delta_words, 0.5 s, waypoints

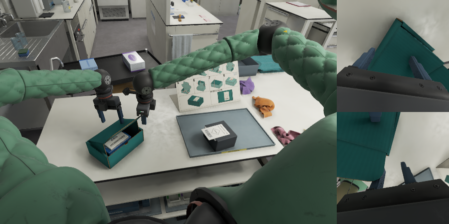R -94 618 729, -4 98 18, 13 -17 98, 41. L -255 655 751, 13 98 -14, 95 -16 -25, 89. Base. Camera 774, 1 62 78, 100 -2 0

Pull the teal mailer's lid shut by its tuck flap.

R left 17 up 8 away 53 tipnear 14 cw 25 tipright 6 close 4 L right 77 up 6 near 11 tipaway 18 cw 25 tipright 1 close 12 B500500500
